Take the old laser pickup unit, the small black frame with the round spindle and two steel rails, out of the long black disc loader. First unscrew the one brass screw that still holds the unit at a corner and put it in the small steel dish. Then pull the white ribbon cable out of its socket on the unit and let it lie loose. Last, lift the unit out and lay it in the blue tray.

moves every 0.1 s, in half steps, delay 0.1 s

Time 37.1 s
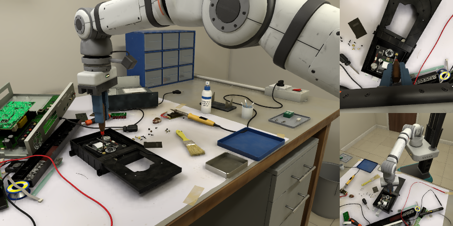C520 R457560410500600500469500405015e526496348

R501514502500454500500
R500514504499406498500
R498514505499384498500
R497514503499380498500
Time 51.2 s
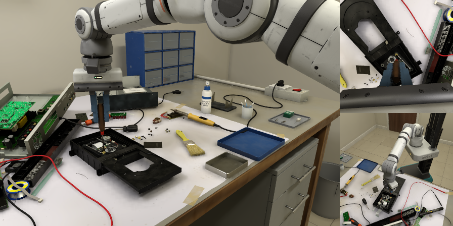C520 R457560409499600501403499476015e526494348

R500506500
R500500500499506498500
R497500499499546498500
R497502497500588500500
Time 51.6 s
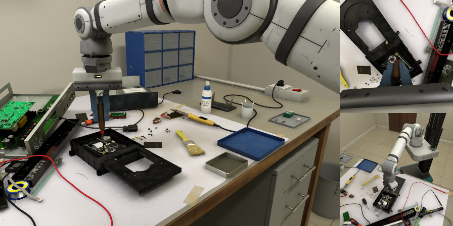C520 R457560409500600501402500482015e526494348

R497500499500608500500
R498500501498612501500
R497504503498614501500
R498502501500614500500
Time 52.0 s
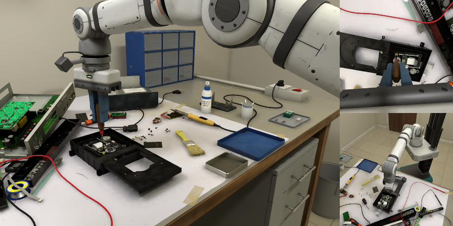C520 R456560409500600500418500558015e526495348

R498500501500614500500
R496502501500614500500
R498500501500614500500
R499502503500616500500
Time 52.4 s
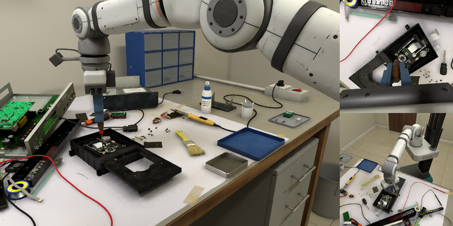C520 R456560410500600500490500600015e525497348

R501500502501614502500
R501504502501614502500
R501500502501614502500
R501502504498614501500
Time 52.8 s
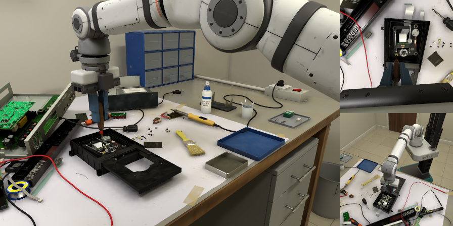C520 R456560410500600501569499573015e525497348

R501502504498614501500
R503502501501616502500
R504502500501616502500
R503500501501614502500
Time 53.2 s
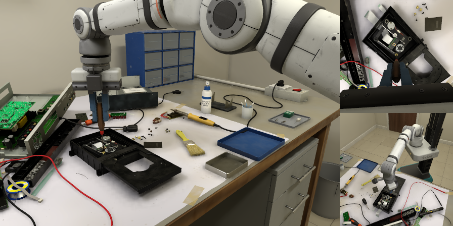C520 R457560410500600500600500495015e525497349

R502504499500614500500
R502500499500614500500
R502500499500614500500
R502504499500614500500
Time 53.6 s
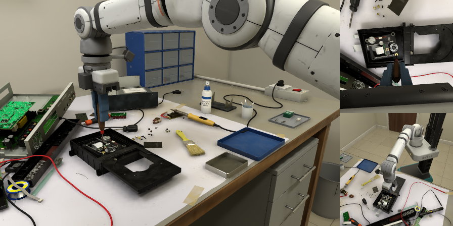C520 R457560410500600500562500422015e526496348

R504500499501614502500
R504502499501606502500
R500510500500568500500
R498514501499518498500
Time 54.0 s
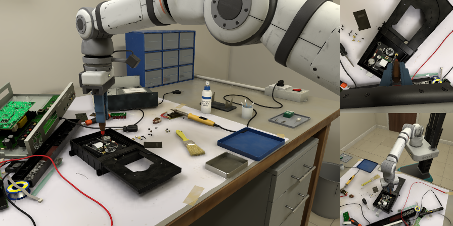C520 R458560410499600500489500401015e526495348

R498514501501456497500
R501514502502408499500
R500514504500388500500
R497514503499384498500
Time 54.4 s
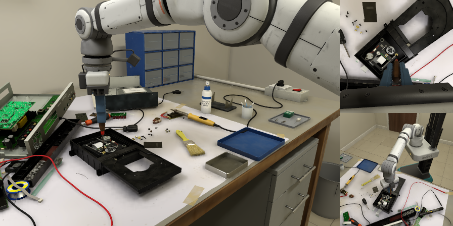C520 R457560410499600501528501404015e526495348

R497514503499384498500
R496514501501384497500
R494514502499382498500
R496514501499382498500
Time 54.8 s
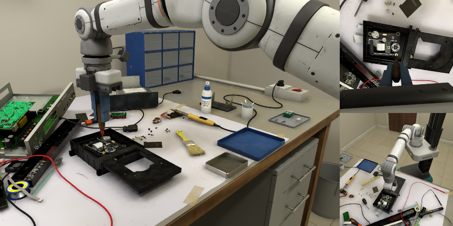C520 R457560410500600501590500457015e526496348

R497514499500382500500
R497514499500382500500
R495514498499382498500
R497514497499382498500
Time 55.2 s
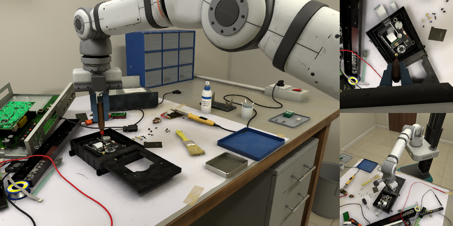C520 R457560410500600501592500540015e526497348

R497514497499382498500
R499514496499382498500
R499514498497382499500
R499514498497384499500
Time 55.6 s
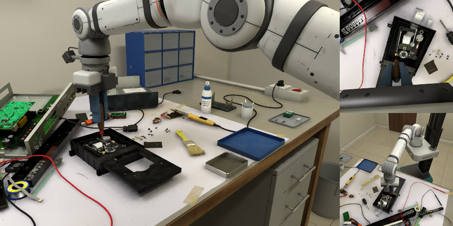C520 R456560410500600501529499596015e525497348

R500514496499384498500
R500514496499382498500
R501514497499382498500
R501514497499382496500
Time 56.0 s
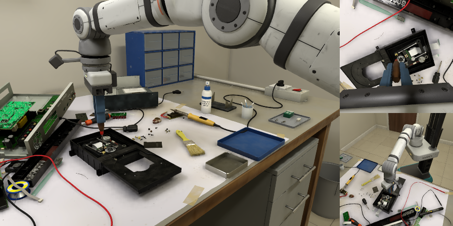C520 R456560410500600501448499585015e526496348

R503514497499382498500
R504514499499382498500
R504514499499382498500
R503514501499390496500
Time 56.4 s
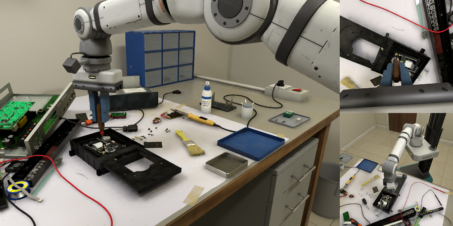C520 R457560409499600501401499516015e526494347

R501514502499430496500
hold
R500514500
hold
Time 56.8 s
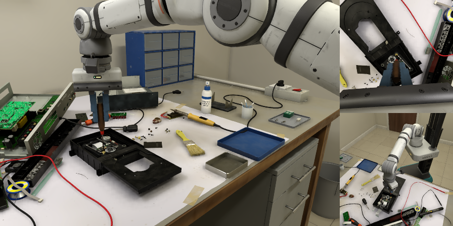C520 R457560409500600501403500476015e526495348

R500512500499498498509
R500504500
R500492500
R504470500500502500500
R511452500501512502500
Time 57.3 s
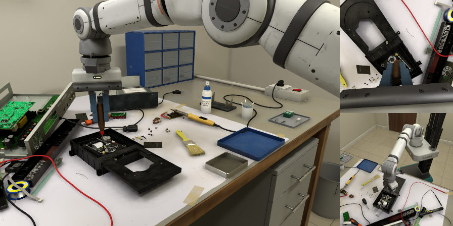C520 R457560409501600500403501476015e526495348

R526464505500540500500
R544484509500570500500
R553498510500584500500
R557498509500588500500
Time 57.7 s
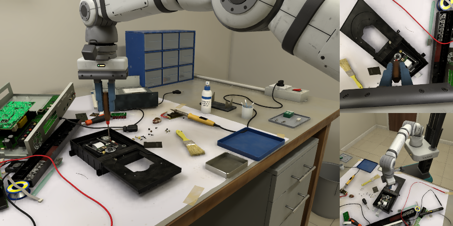C520 R462553411500600500400500505015e530488347

R557500511500590500500
R557502511500592500500
R557500511500592500500
R555500511500590500500
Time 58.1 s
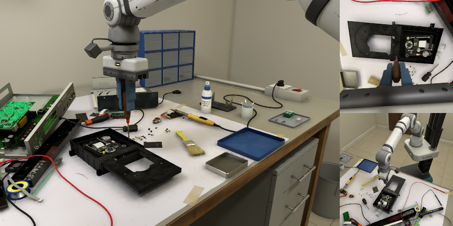C520 R475553413500600500425500566015e538479346

R555500511500590500500
R557500509500590500500
R557500511500590500500
R557500511500592500500
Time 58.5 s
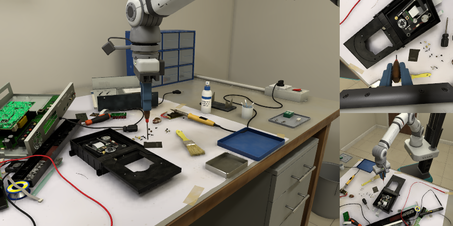C520 R487553415500600500483500599015e545472346

R557500511500592500500
R555500511499590498500
R556502513497590499500
R553504510500588500500
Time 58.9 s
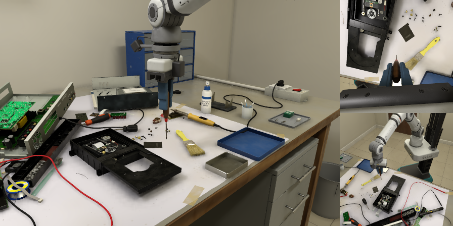C520 R499553417501600500549500587015e551468346

R546512509500574500500
R534526505500554500500
R520546503500530500500
R506556500
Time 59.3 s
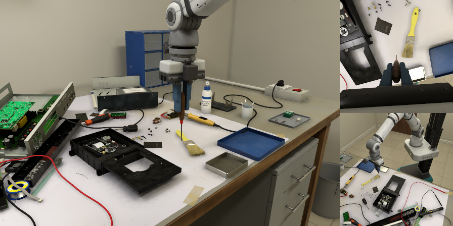C520 R509557419500600499588500548015e556466347

R499548498
R497534503
R491518516503500501500
R485512529505500502509
